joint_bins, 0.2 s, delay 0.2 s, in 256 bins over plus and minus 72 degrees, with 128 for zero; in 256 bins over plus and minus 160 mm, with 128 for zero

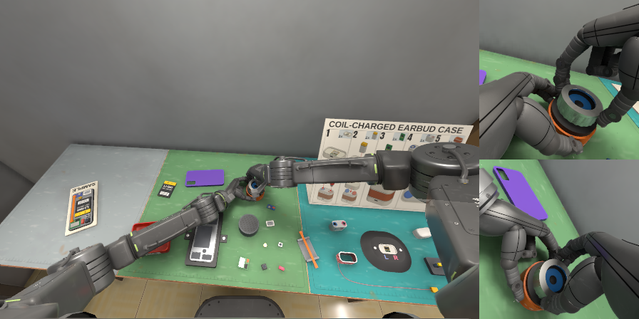R joints 76 35 -109 106 33 -48 69, 492 -56 858, -1 -1 -100, 88 47 -2, 46, tips 9 10 104, 20 67 106, 5 68 105, -8 36 47, -18 35 43. L joints 25 26 -64 89 -4 -17 112, 492 -45 822, 8 -86 -50, -99 -10 0, 57, tips 13 -4 105, 20 -74 105, 6 -73 105, -8 -35 48, -18 -34 44. Torso joints 774. Base. Camera 130 -1 1439, 64 0 -77, 0 -100 0

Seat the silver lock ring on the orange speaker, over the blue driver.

128 128 128 128 128 128 128 96 127 128 127 128 128 128 128 128 128 128 128 128 128 128 128 128 128 128 128 128 128 128 133 128 128 128 128 128 128 128 128 128 128 128 128 128 128 128 128 128 128 128
